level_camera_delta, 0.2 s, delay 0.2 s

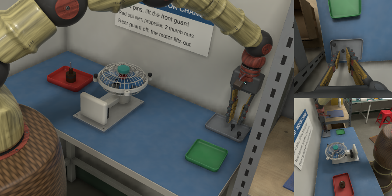R 369 703 1011, -2 100 1, -83 -2 55, 22. Base. Camera 1565, 5 54 84, 100 -9 0

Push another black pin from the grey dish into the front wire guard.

R498517499 B500500500
